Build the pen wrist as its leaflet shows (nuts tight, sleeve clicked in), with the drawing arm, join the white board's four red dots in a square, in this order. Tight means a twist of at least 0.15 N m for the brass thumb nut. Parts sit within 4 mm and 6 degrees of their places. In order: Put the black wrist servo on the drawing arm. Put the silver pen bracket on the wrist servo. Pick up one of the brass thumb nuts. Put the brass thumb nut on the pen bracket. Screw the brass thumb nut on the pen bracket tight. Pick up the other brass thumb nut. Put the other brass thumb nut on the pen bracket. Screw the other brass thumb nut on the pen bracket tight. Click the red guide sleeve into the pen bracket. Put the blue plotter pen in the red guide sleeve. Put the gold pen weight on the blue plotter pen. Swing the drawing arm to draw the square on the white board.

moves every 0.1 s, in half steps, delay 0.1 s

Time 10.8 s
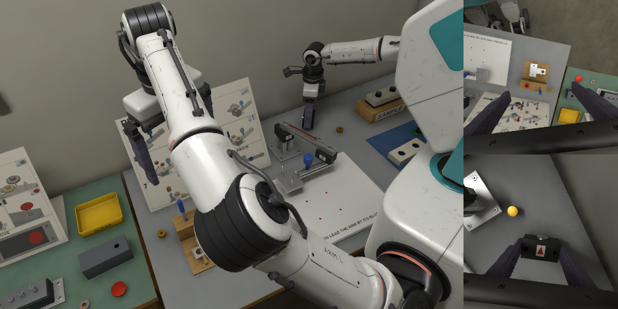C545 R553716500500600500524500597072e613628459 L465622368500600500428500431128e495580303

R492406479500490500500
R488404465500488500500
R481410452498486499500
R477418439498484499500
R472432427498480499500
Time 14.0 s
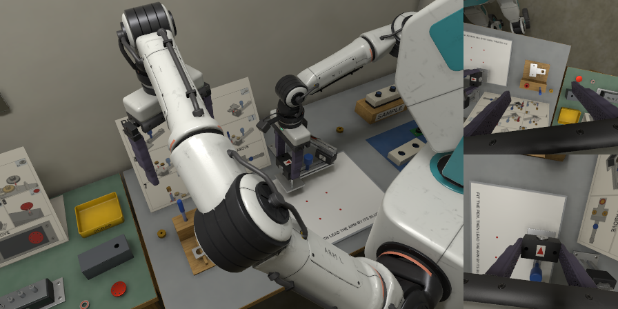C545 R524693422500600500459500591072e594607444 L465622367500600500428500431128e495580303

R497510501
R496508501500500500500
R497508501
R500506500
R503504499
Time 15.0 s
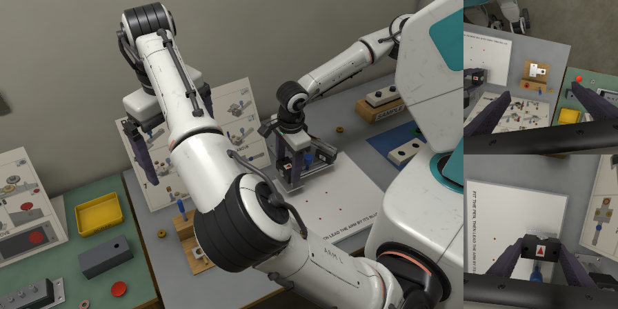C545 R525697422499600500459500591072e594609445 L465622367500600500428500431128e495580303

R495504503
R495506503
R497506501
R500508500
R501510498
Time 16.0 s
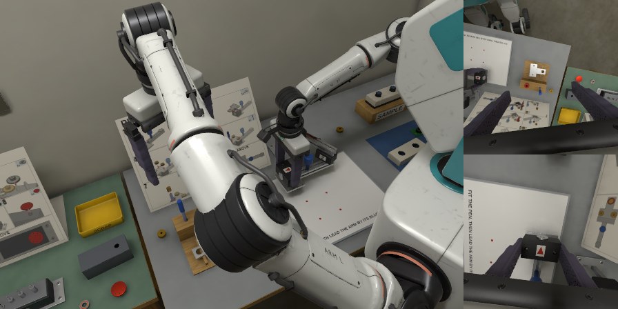C545 R524701422500600500459500591072e592611445 L465622367500600500428500431128e495580303

R500510500
R500510500
R500510500
R500510500
R500508500
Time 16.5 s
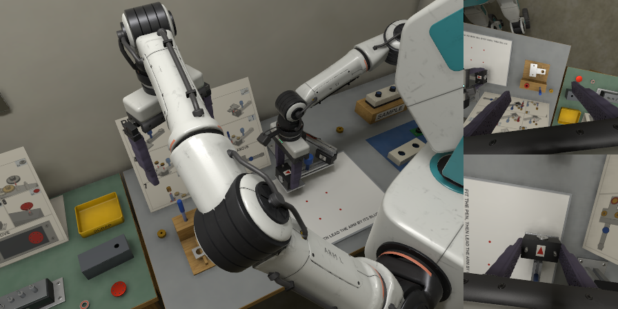C545 R524704422500600500459500591072e592612445 L465622367500600500428500431128e495580303

hold
hold
R500500500500500500513
hold
hold
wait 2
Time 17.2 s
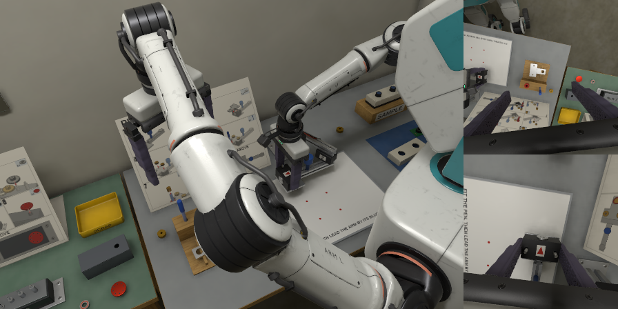C545 R524705422500600500459500591077e592613446 L465622367500600500428500431128e495580303

hold
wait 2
R500488500 L499512502500502500483e489508495
R500472500 L501528503e478520491
R504454501500492500500 L501552504500504500500e467532486
R513446506500484500500 L500574506500506500500e465536483
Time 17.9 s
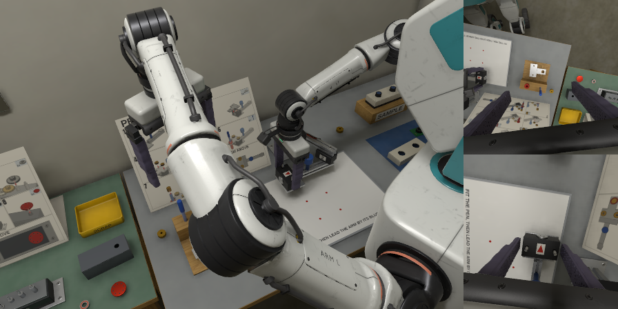C545 R524702422500600500459500591085e592611445 L465625368500600500427500431128e493582302

R535444517500476500500 L500588508500508500500
R554448527501468498500e562474521 L501596511500508500500
R567456533501464498500e570478524 L503598511500510500500e466544489
R573462535501464498500e578486524 L501600509500512500500
R574468538500466500500e583494523 L500600508501512498500
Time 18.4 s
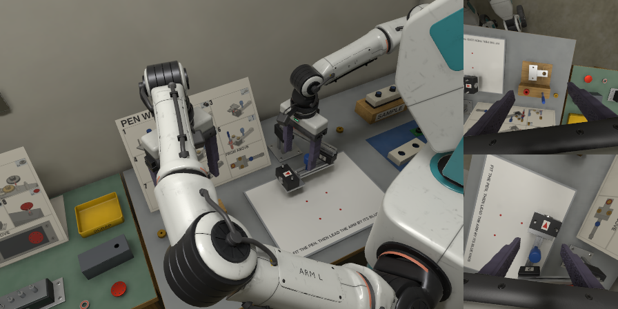C545 R535688428499600500437499578085e606605449 L466649370500600500422499437111e484592298

R576470538499464497500 L501598509501512498500e470550497
R576472538499464497500 L501598509502512501500e469552499
R576474538501464498500 L501600509502510501500
R579476537501464498500 L501598509500510500500
R579478537501466498500 L501598509500510500500
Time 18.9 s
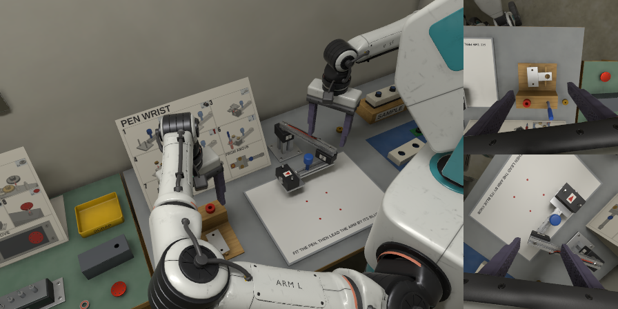C545 R556679438499600500415499552085e630605455 L466677372500600500416500446111e476604298

R578478539501466498500 L500596506502510501500e481550509
R578478539499464497500 L501592504502508501500
R576476538499464497500 L499578504502506501500
R576478538501466498500e571522488 L501562503500504500500
R569482534501466498500e561516485 L502542501500502500500
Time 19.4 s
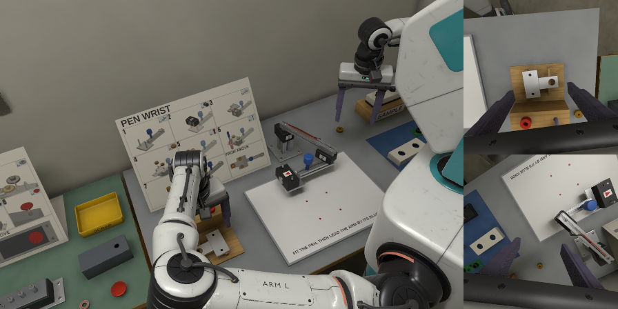C545 R575674447499600500403499524085e653612455 L466700374500600500412500453111e472616302

R556484528501464498500e545520489 L500524500
R540488521501464498500e530518492 L498510499
R525494514501468498500
R513496506501480498500 L500500500
hold
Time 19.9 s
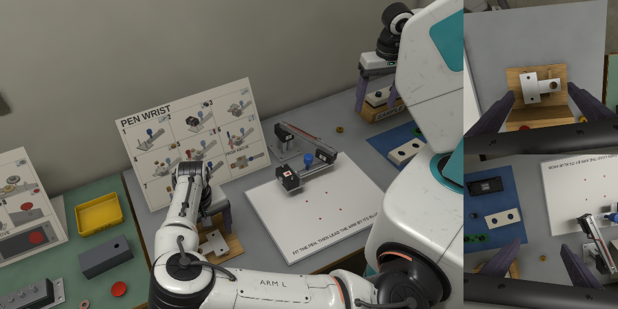C545 R591669455499600500401499488085e665618452 L466708374500600500411500454111e471618303

R500500500
hold
hold
L500508500
L498518499
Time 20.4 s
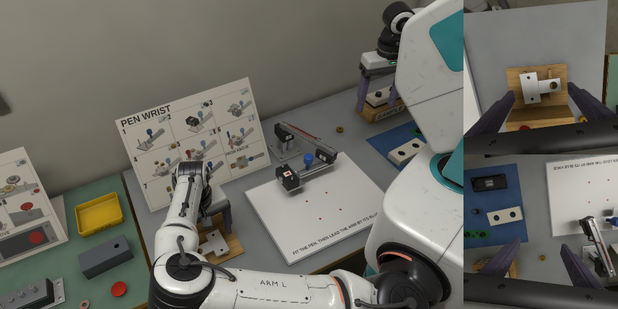C545 R591669456500600500401500485085e665618453 L466708374500600500411500454111e471618303

L499528497
L498532499500500500486e494526500
L500528500e494526500
L500518500
L500508500
